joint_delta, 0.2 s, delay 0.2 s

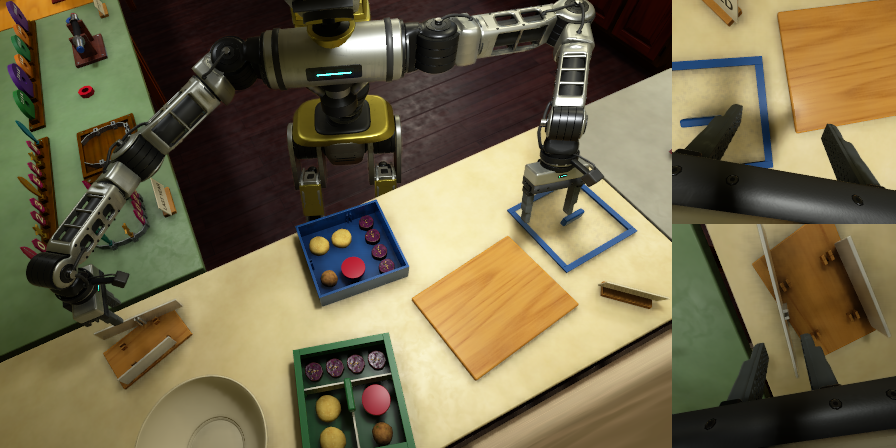R joints 63 49 -43 45 -121 96 -125, 515 -519 101, 0 0 -100, 92 39 0, 36. L joints 95 104 -101 123 -104 68 32, 348 447 143, 35 5 -94, 17 -99 1, 86. Torso joints 416. Base. Camera 854 44 940, -54 -7 -84, 1 100 -9

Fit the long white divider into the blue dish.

R499499500499500499499500 L515548507402503522509500 T501 B500500500
